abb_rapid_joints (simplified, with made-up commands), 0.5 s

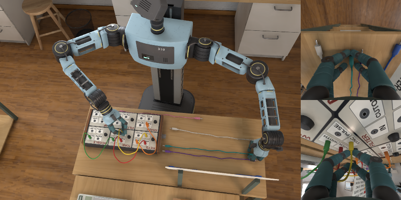R joints 102 53 -108 113 92 -38 -89, 514 -76 94, 36 56 -75, -84 54 -1, 1, tips 18 -7 131, 19 10 132, -19 6 130, -19 -6 130. L joints 106 76 -122 63 -72 79 -9, 446 573 19, 2 -13 -99, 99 13 0, 0, tips 19 5 132, 19 -8 132, -19 -16 131, -19 17 131. Torso joints 647. Base. Camera 965 296 1383, -45 -19 -87, -26 96 -8
T_ROB_R: MoveAbsJ [101.5,53.2,-108.0,113.0,91.7,-37.6,-88.7], v10, fine, tool0;
T_ROB_R: g_MoveTo 1.4;
T_ROB_R: Set_thumb [17.7,-7.5,131.5];
T_ROB_R: Set_index [18.6,10.1,131.5];
T_ROB_R: Set_middle [-18.6,5.7,130.4];
T_ROB_R: Set_ring [-18.6,-5.7,130.5];
T_ROB_L: MoveAbsJ [106.2,75.7,-121.6,62.8,-71.7,78.9,-9.3], v10, fine, tool0;
T_ROB_L: g_MoveTo 0.0;
T_ROB_L: Set_thumb [18.7,5.3,131.7];
T_ROB_L: Set_index [18.6,-7.9,132.2];
T_ROB_L: Set_middle [-18.6,-16.3,131.0];
T_ROB_L: Set_ring [-18.6,16.8,131.0];
Set_torso [646.8];
Set_base [0.0,0.0,0.0];

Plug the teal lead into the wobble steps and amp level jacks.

T_ROB_R: MoveAbsJ [100.8,52.8,-108.5,112.4,91.5,-37.1,-88.8], v20, fine, tool0;
T_ROB_R: g_MoveTo 0.2;
T_ROB_R: Set_thumb [18.5,2.5,127.3];
T_ROB_R: Set_index [18.6,-4.9,125.2];
T_ROB_R: Set_middle [-18.6,-5.1,125.1];
T_ROB_R: Set_ring [-18.6,5.7,125.2];
T_ROB_L: MoveAbsJ [105.9,74.7,-121.6,61.8,-71.4,79.1,-9.5], v10, fine, tool0;
T_ROB_L: Set_thumb [18.7,4.1,130.9];
T_ROB_L: Set_index [18.6,-3.8,130.9];
T_ROB_L: Set_middle [-18.6,-8.5,131.0];
T_ROB_L: Set_ring [-18.6,9.0,131.0];
Set_torso [645.8];
